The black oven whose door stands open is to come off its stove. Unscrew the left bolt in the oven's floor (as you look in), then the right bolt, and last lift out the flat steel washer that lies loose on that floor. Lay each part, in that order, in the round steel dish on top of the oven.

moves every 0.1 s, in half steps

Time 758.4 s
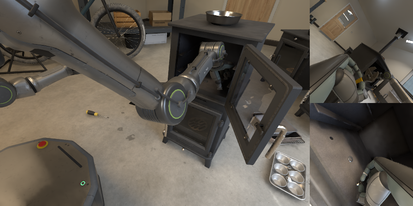C537 R583601423539591489540494591003t519539629i522569631m507552582r488549574l474549566e505562335 L463580440580500440441518421004t521462629i522433630m508447574r488448566l474450560e351590386

Rt498510496i503491496
Rt498511495
Rt499512495i503492497
Rt499512495
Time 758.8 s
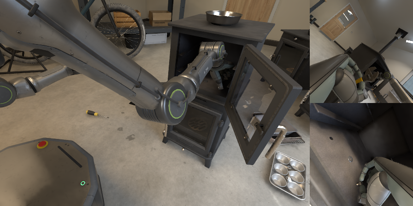C537 R583601423540591489540494591001t514540629i527566629m507552582r488549574l474549566e505562335 L463580439580500440441518421004t521462629i522433630m508447574r488448566l474450560e351590386

Rt499512496i501492498
hold
Rt496501499i504502501
Rt495497500i505505501
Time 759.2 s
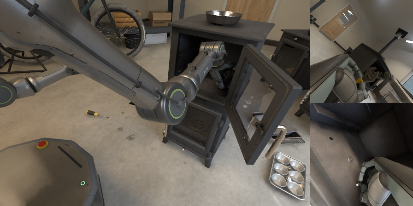C537 R583601423540591489540494591000t510544628i530564629m507552582r488549574l474549566e505562335 L463580440580500440441518421004t521462629i522433630m508447574r488448566l474450560e351590386

Rt497495500i504506501
Rt503495500i499507502
Rt509495499i492506500
Rt513496500i489504500
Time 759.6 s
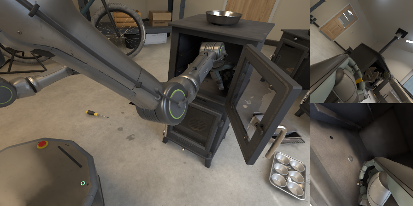C537 R583601422539591489540494591008t514537628i527573631m507552582r488549574l474549566e505562335 L463580440580500440441518421004t521462629i522433630m508447574r488448566l474450560e351590386

Rt510498500
Rt505503499i496496499
Rt501508498i500491498
Rt500511497i501489497
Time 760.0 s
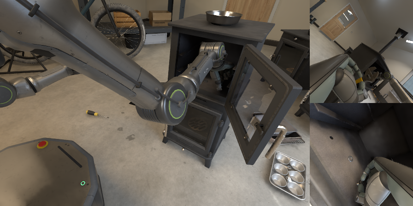C537 R583601422540591489540494591004t521539628i521569630m507552582r488549574l474549566e505562335 L463580439580500440441518421004t521462629i522433630m508447574r488448566l474450560e351590386

Rt499509498i502491497
Rt499508497
Rt498509497
Rt498509496i503491495
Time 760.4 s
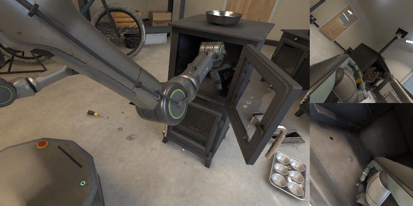C537 R583601423540591489540494591003t519539629i523568630m507552582r488549574l474549566e505562335 L463580439580500440441518421004t521462629i522433630m508447574r488448566l474450560e351590386

Rt497510496
Rt498511496i503492497
Rt499512496i502492498
Rt499512496i501492498
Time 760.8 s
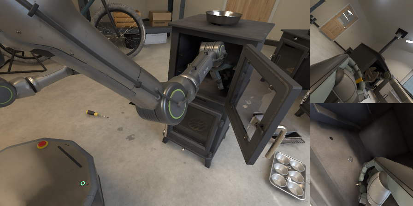C537 R583601423540591489540494591000t514540630i528565629m507552582r488549574l474549566e505562335 L463580439580500440441518421004t521462629i522433630m508447574r488448566l474450560e351590386

Rt500512495
Rt497502498i503501501
Rt496500498i505504501
Rt496498499i505506502
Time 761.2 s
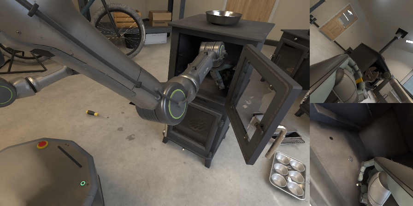C537 R583601423540591489540494591000t509542628i532565629m507552582r488549574l474549566e505562335 L463580440580500440441518421004t521462629i522433630m508447574r488448566l474450560e351590386

Rt500495500i501507502
Rt507495500i494506501
Rt512496500i489505500
Rt512498500i490503500
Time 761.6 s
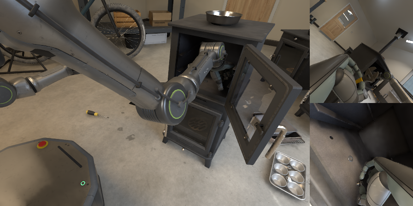C537 R583601422539591489540494591009t517536629i525574631m507552582r488549574l474549566e505562335 L463580440580500440441518421004t521462629i522433630m508447574r488448566l474450560e351590386

Rt506501499i494499499
Rt503506498i499493498
Rt500510497i501489497
Rt499510498i502489497
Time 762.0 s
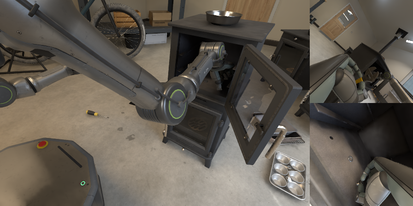C537 R583601422540591489540494591003t521540628i522569630m507552582r488549574l474549566e505562335 L463580439580500440441518421004t521462629i522433630m508447574r488448566l474450560e351590386

Rt498509498
hold
Rt498508497i502493497
Rt498509496i503493496
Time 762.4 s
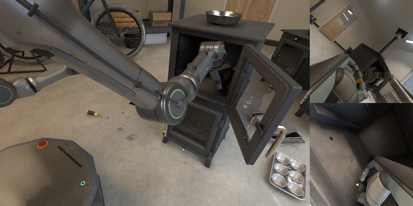C537 R583601423540591489540494591001t518541629i523567630m507552582r488549574l474549566e505562335 L463580439580500440441518421004t521462629i522433630m508447574r488448566l474450560e351590386

Rt497509496i503492496
Rt498510497
Rt498510497i501492498
Ri501492497
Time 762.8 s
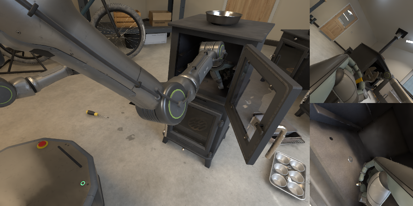C537 R583601423540591489540493591000t513543629i528565630m507552582r488549574l474549566e505562335 L463580439580500440441518421004t521462629i522433630m508447574r488448566l474450560e351590386

Rt496501500i504500501
Rt496498500i504503501
Rt495496500i504506501
Rt498495500i502506501
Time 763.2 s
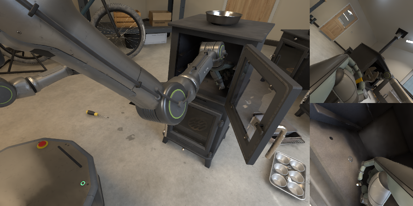C537 R583601422539591489540494591001t508541628i533568630m507552582r488549574l474549566e505562335 L463580440580500440441517421004t521462629i522433630m508447574r488448566l474450560e351590386

Rt504495500i497506501
Rt510496500i491505500
Rt512497500i489504500
Rt509499500i493501500
